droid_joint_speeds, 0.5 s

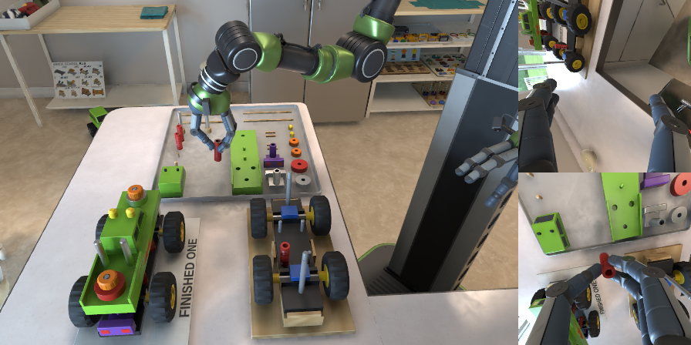R joints 8 17 94 -20 -79 -149, 601 -325 1087, -4 2 -100, -76 65 4, 6, tips 0 -10 145, 12 14 147, -12 11 147. L joints -21 -40 145 0 -100 1, 298 141 1100, 65 -24 -72, -68 25 -69, 126, tips 0 75 145, 12 -74 147, -12 -74 147. Torso joints 831. Base. Camera 965 287 1567, -49 -61 -63, -78 63 0

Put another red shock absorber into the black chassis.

[-0.45, -0.02, 0.03, -0.01, -0.01, 0.00, 1.00, 0.000, -0.003, 0.001, 0.000, -0.002, -0.001, 0.000, -0.002, -0.001, 0.00, 0.00, 0.00, 0.00, 0.00, 0.00, 0.00, 0.000, 0.000, 0.000, 0.000, 0.000, 0.000, 0.000, 0.000, 0.000, 0.000, 0.000, 0.000, 0.000]
